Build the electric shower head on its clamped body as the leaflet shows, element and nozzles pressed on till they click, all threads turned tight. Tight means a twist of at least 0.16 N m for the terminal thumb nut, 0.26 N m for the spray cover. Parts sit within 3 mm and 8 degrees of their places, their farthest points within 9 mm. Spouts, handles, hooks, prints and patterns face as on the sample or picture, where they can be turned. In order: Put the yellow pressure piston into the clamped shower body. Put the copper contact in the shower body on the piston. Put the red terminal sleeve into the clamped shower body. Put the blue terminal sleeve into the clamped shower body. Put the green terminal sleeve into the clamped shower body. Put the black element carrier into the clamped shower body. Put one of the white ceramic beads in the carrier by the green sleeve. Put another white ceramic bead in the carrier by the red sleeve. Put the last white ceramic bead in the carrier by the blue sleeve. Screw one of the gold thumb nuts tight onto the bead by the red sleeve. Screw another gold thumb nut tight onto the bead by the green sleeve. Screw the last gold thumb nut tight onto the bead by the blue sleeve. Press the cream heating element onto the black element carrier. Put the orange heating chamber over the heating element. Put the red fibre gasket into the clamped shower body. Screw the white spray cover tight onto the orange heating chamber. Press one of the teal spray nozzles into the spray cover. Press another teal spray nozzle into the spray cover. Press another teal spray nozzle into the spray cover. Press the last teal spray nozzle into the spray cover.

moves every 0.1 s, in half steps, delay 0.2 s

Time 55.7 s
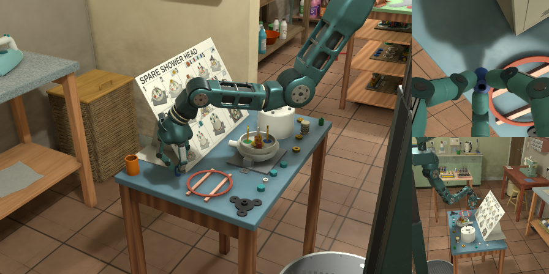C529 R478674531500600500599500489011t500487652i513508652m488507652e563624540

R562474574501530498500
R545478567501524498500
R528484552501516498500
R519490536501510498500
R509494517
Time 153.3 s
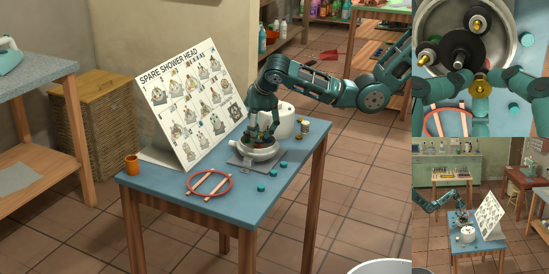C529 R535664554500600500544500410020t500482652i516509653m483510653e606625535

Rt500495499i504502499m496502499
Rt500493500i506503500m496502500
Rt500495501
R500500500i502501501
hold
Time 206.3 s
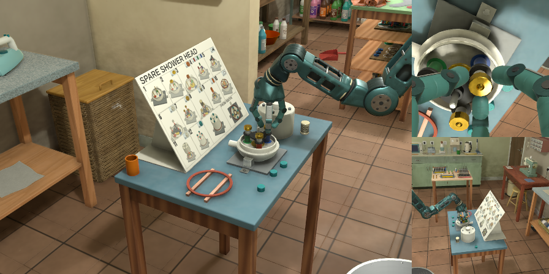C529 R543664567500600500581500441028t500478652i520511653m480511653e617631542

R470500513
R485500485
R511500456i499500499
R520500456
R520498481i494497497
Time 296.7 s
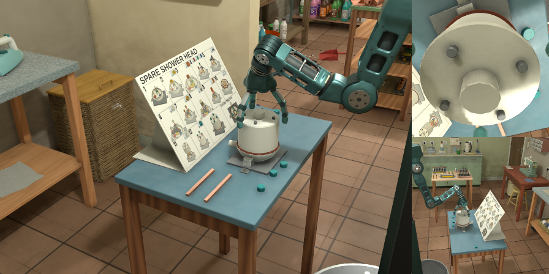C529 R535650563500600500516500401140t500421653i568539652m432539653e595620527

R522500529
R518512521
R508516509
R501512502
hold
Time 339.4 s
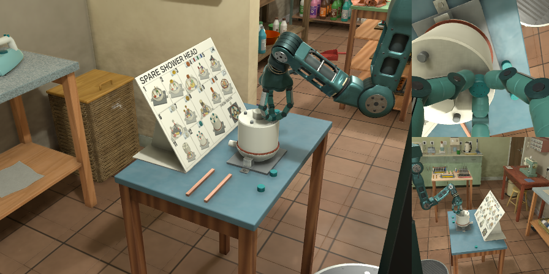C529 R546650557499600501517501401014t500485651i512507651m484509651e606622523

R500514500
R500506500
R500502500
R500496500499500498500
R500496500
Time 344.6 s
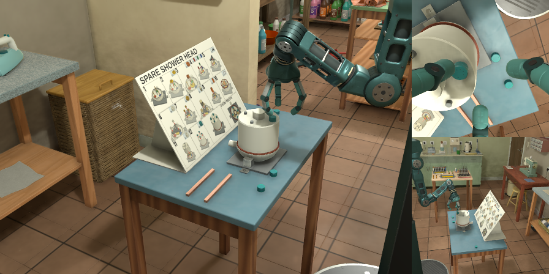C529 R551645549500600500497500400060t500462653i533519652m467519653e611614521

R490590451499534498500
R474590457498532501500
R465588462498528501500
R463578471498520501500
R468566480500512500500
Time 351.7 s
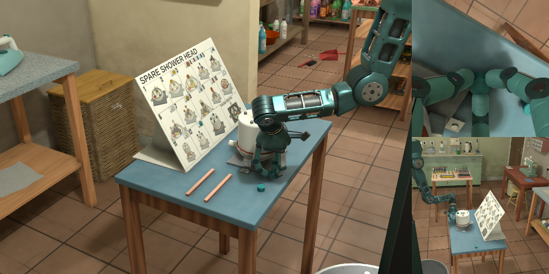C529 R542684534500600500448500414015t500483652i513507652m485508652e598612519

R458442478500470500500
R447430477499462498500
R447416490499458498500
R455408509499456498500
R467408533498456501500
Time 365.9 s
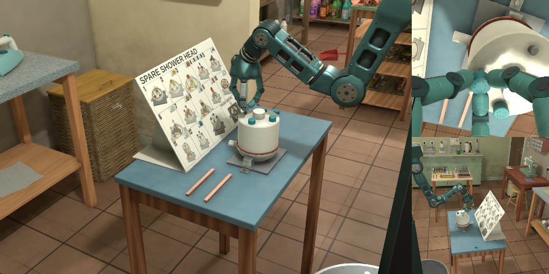C529 R525646569500600500572500431015t500483651i514508651m487508652e591618532

R500514500i481487487m520486486
R501518502i481487487m520486486
R501520502i481487487m520486486
R500520500i481487487m520486486
R502522499t500520489i478485485m523484483
R502528499t500522488i476484483m526483481
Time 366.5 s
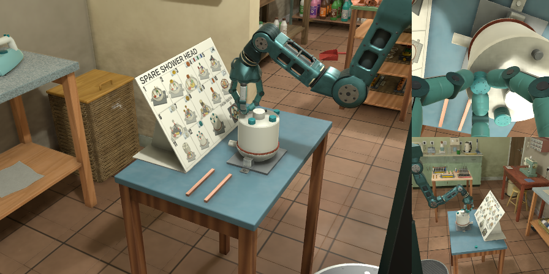C529 R525649569500600500572500431015t500483651i514508651m487508651e592619531

R500530500t500525485i473482480m528481478
R500528500t500524486i472484479
Ri472484480
R500512500
R500506500
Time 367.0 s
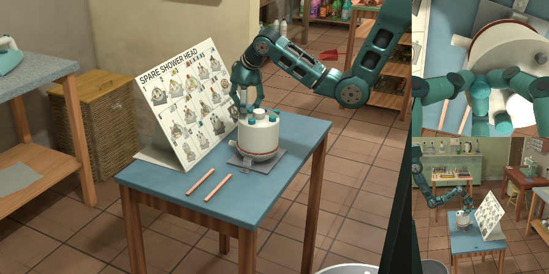C529 R526651569499600500572501430014t500484651i514508650m487507651e593619531

R499500498
R500494500
hold
R500496500t500522488i474485482m527485481
Rt500517492i480488488m521488487
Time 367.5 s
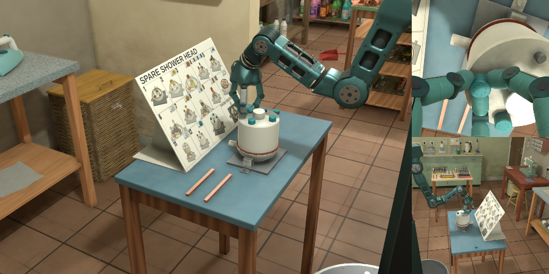C529 R526650569500600500572499430014t500484651i514508650m487507651e593619531

hold
Rt500513493i484491491m516490490
Rt500505498i494497497m506497497
Rt500500499i500500499m499500500
Rt500499500i501500500
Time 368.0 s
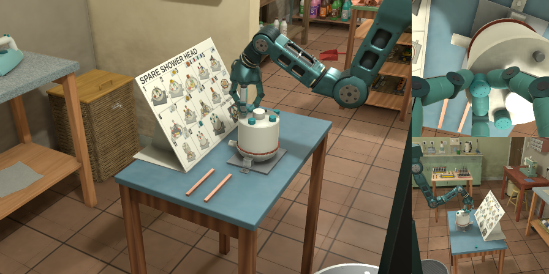C529 R526650569500600500572500431016t500483652i514508651m487508651e593619531

Rt500498500i501501500m499501500
Rt500498500i501501500m499501500
Rt500497500i502501500m498501500
Rt500498500
Rm497502500
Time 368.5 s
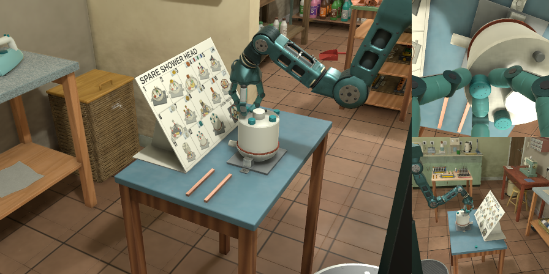C529 R526650569500600500572500431022t500479652i516510651m484509652e593619531

Rt500499500i502501501m497502500
R500498500t500498500i502501501
R500490500i503501501
R500480500t500499501i502501501m499501501
R500476500
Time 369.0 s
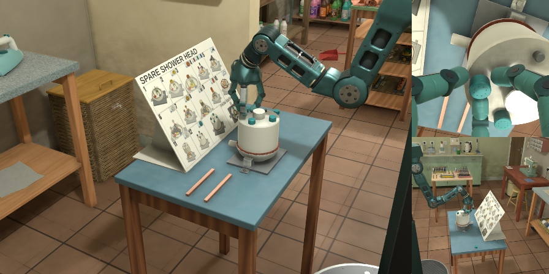C529 R526649569500600500572500431028t500477652i519511652m481511652e593619531

R499476498
hold
R500494500
hold
hold
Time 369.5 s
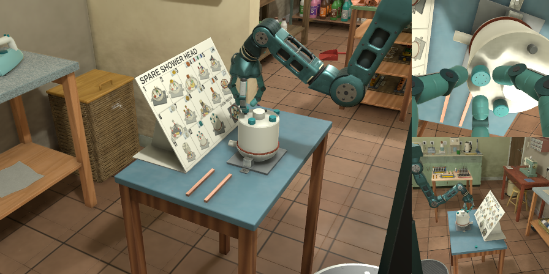C529 R526645569500600500572500431030t500477653i520512652m480512653e591618532

Rt500504500i498499500m503498500
Rt500506500i496498500m505497500
Rt500506500i496498500
Rt500506500i496498500m505497500
Rt500506500i496497500m505497500
Rt500506500i496497500m505497500
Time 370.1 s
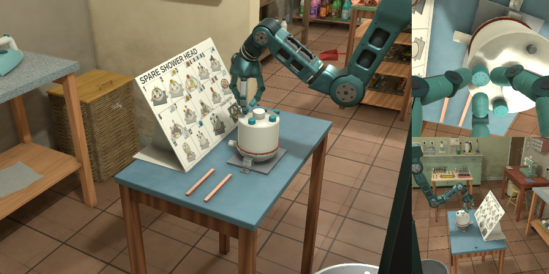C529 R526645569500600500572500431020t500483653i517510652m484509653e591618532

Rt500506500i496497500m505497500
Rt500506500i495497500m505497500
Rt500506500i495497500m505497500
Rt500502500i495497500m505497500
R502502499t500500499i495497500m505497499
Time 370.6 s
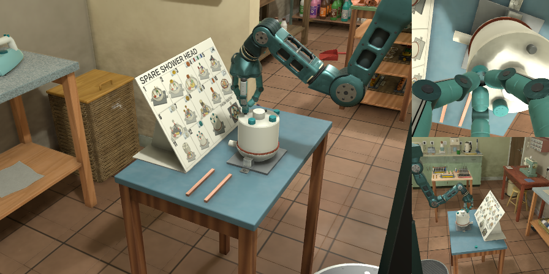C529 R526645569500600500572500431003t500492653i510506653m491505653e591618532

R502508499t500504498i498499499m503498498
R500514500t500510495i491495494m510494493
R500520500t500511495i491495494m510494493
R500524500t500510495i490494494m511493493
R502530499t500511495i490494494m512493493
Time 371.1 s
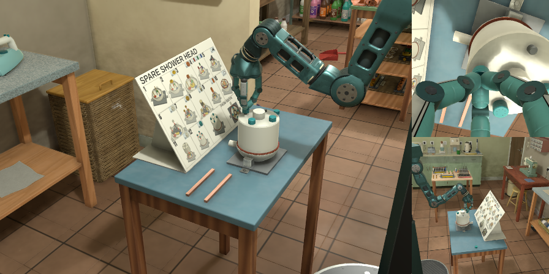C529 R525645569500600500572500431000t500494653i507504652m494504653e591618532

R502532499i489494493m513493493
R502532499t500512494i488493492m514492492
R502526499t500513494i487492492m515491491
R502520499t500514493i486492491m516491490
R502516499t500514492i485491490m517490489
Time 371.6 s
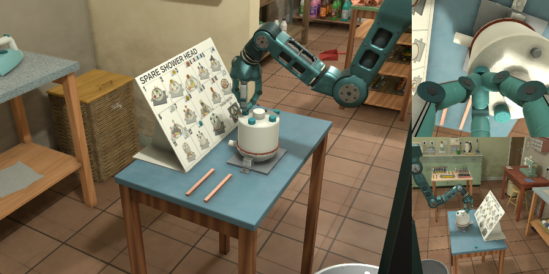C529 R525647569499600501572501431000t500494653i507504652m494504652e592618531

R502510499t500515492i484491489m518490488
R502504499t500516491i483490488m519489487
Rt500517490i482489487m520488486
Ri481489486m521488485
Rt500518489i480488485m522487484
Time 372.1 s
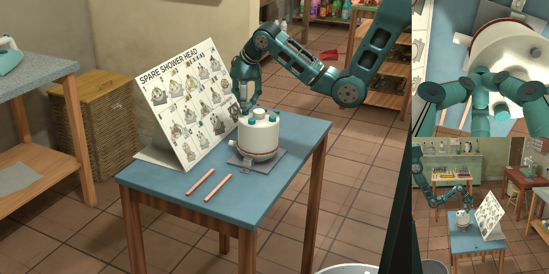C529 R525647569500600500572500431000t500494653i507504652m494504652e592618531

R502504499t500519488m523487483
R502502499
R502494499t500510493i487493490m514492489
R504484502t500493498i503502498m497501497
R509480516498504501500t500482500i514508501m486508500
R517484536498508501500t500482501i515509502m485509501
R528494558500514500500
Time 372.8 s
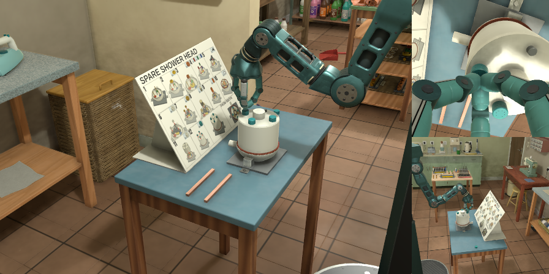C529 R526644570500600500571500430007t500487651i510506650m490506650e591618532

R536502574502516499500
R542516585502518499500
R545528588502520499500
R545538588503522500500
R542544585501520502500
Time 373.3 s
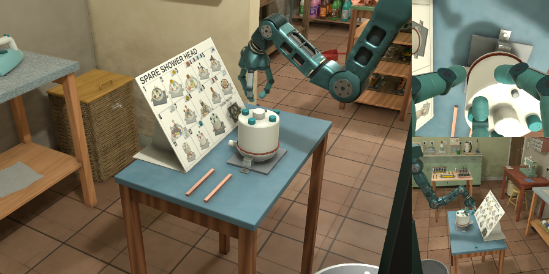C529 R536647590500600500560499420034t500475653i522513653m478512652e593617538

R541548583500520500500
R541548583502520499500
R541546586503520500500
R544544586503520500500
R544542586503518500500
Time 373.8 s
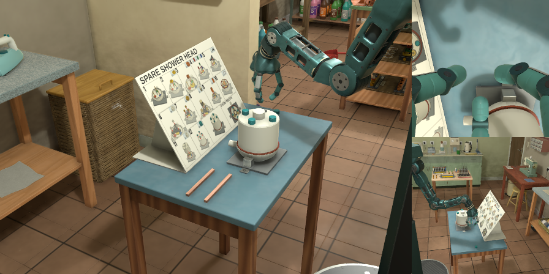C529 R547659612500600499544499410034t500475653i522513653m478512652e595616546

R544544586500516500500
R541544583500514500500
R539546580503514500500
R534546568503512500500
R527544553503510500500
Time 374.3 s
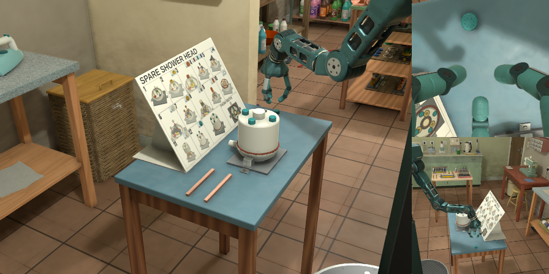C529 R559671635500600499530499404034t500475653i522513653m478513652e595610560

R514536532502508499500
R505528512
R500516503503502500500
hold
R499500498500500500500
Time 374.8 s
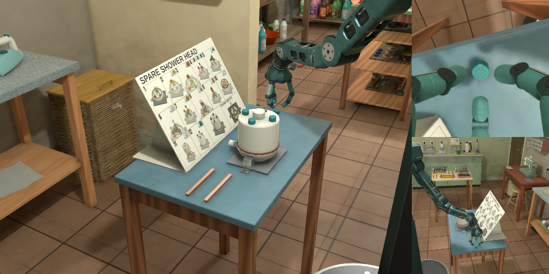C529 R563680643500600500524500403034t500475653i522513653m478513652e593604568

hold
hold
R502512499
R502526499
R500530500
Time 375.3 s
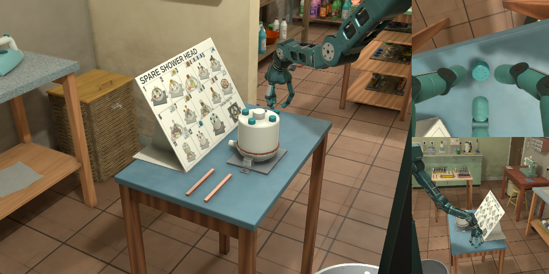C529 R562681643500600500524500403034t500475653i522513653m478513652e593604568

R498524501
R500516500
hold
hold
hold
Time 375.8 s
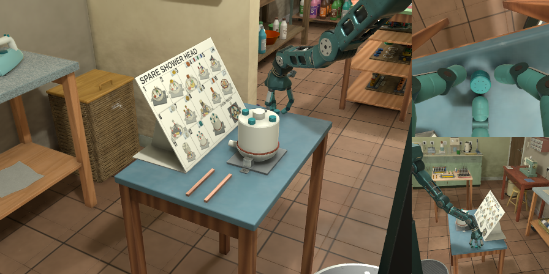C529 R563686643500600500524500403034t500475653i522513653m478513652e592601571

Rt500503500i497498500m502499500
Rt500505500i495497500m504498500
Rt500505500i495497500
Rt500505500i495497500m504498500
Rt500505500i495497500m504498500
Rt500505500i495497500m504498500
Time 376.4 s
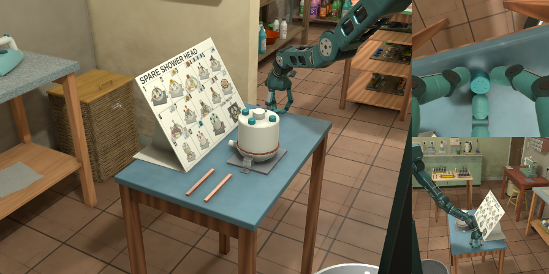C529 R563686643500600500524500403023t500480653i517510653m482510652e592601571

Rt500501500i497498499m501499500
Rt500509495i487493492m512493493
Rt500519489i476486483m524486484
Rt500526484i469482475m531482476
Ri470483476
Rt500524486i470483477
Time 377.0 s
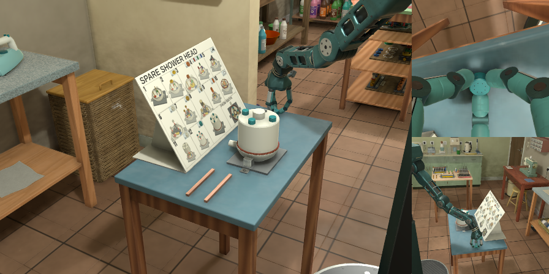C529 R563686643500600500524500403015t500484652i513507652m485509652e592601571

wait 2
R500488500
R500478497500502500500
R505472481500510500500
R509472461500516500500
R517468439500524500500
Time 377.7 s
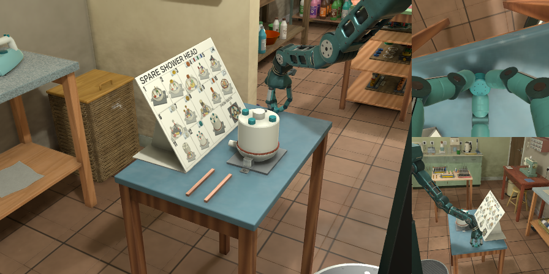C529 R563683642500600500522500403015t500485651i513507652m485509651e594605567

R521464422500528500500
R525462411500532500500
R525462411500532500500
R521466422499530498500
R517472436497524500500
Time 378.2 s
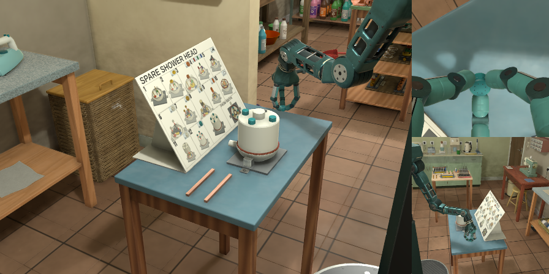C529 R568674624500600501498501400015t500485651i513507652m485509651e601617546

R511480454497516500500
R505488469499510498500
R504494486
hold
R500500500
